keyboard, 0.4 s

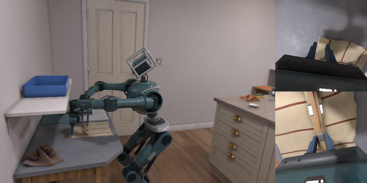R -397 632 1407, 6 97 -22, -96 0 -28, 27. L -446 619 1236, -13 99 -4, -28 0 96, 29. Base. Camera 1426, 1 24 97, 100 -4 0

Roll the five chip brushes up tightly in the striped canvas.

R> a1 r14 w4
